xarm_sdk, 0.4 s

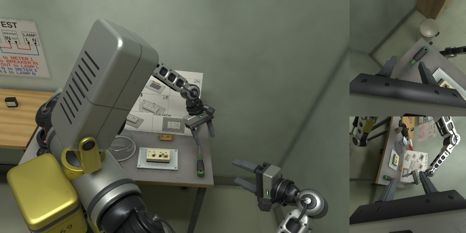R 399 -220 291, -9 92 -37, -3 37 93, 60. L 536 26 131, 9 -51 -85, -97 14 -18, 60. Base. Camera -78 -427 925, 51 53 -68, 77 -63 8
right.set_servo_cartesian([398.5, -220.5, 290.9, 111.9, -0.1, -174.8])
right.set_gripper_position(466)
left.set_servo_cartesian([535.8, 25.7, 131.2, -168.1, -29.3, -103.9])
left.set_gripper_position(466)
base.move(0.0, 0.0, 0.0)

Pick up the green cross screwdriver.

right.set_servo_cartesian([398.6, -220.6, 291.2, 111.9, 0.0, -174.8])
left.set_servo_cartesian([523.1, 12.0, 113.9, -171.1, -17.5, -114.0])
